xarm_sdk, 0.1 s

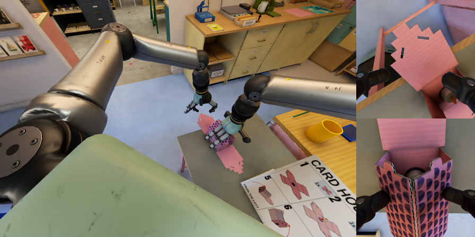R 476 -40 94, 0 0 -100, -80 60 0, 58, tips 0 -38 135, 23 103 129, 0 37 137, -23 100 132. L 579 115 80, 2 -23 -97, 24 -94 23, 58, tips 0 39 135, 23 -99 132, 0 -37 137, -23 -102 129. Base. Camera 119 35 654, 49 27 -83, 48 -88 0
right.set_servo_cartesian([476.4, -39.9, 94.4, 180.0, -0.4, -127.0])
right.set_gripper_position(390)
right.move_thumb(0.0, -38.3, 135.0)
right.move_index(23.0, 102.6, 129.1)
right.move_middle(0.0, 37.3, 137.3)
right.move_ring(-23.0, 99.8, 131.7)
left.set_servo_cartesian([578.8, 114.8, 80.0, 166.5, 2.0, 13.6])
left.set_gripper_position(389)
left.move_thumb(0.0, 38.7, 135.2)
left.move_index(23.0, -99.4, 132.1)
left.move_middle(0.0, -36.7, 137.2)
left.move_ring(-23.0, -102.5, 129.4)
base.move(0.0, 0.0, 0.0)

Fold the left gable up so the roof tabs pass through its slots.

right.set_servo_cartesian([476.4, -39.6, 94.1, 180.0, -0.4, -127.0])
right.set_gripper_position(382)
right.move_thumb(0.0, -38.3, 136.0)
right.move_index(23.0, 103.0, 128.4)
right.move_middle(0.0, 36.9, 137.4)
right.move_ring(-23.0, 103.7, 127.8)
left.set_servo_cartesian([588.7, 123.2, 68.9, 172.5, 2.3, 28.4])
left.set_gripper_position(391)
left.move_thumb(0.0, 38.8, 135.1)
left.move_index(23.0, -102.8, 128.7)
left.move_middle(0.0, -36.9, 137.7)
left.move_ring(-23.0, -102.4, 129.4)
base.move(-0.1, 0.0, 0.0)
